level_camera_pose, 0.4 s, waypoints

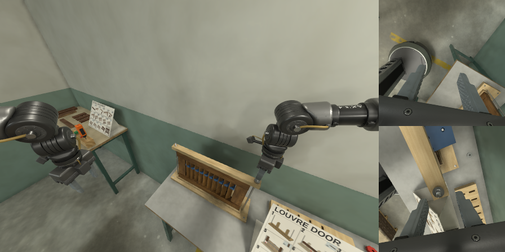R 309 475 338, 1 100 1, 63 -1 78, 46. L -392 452 281, 0 100 0, 23 0 97, 54. Base. Camera 836, 0 56 83, 100 0 0
R577619335501600501563499578046 L402613320500600500523500597054 B500500500

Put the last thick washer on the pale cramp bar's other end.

R586624349504600506598495521046
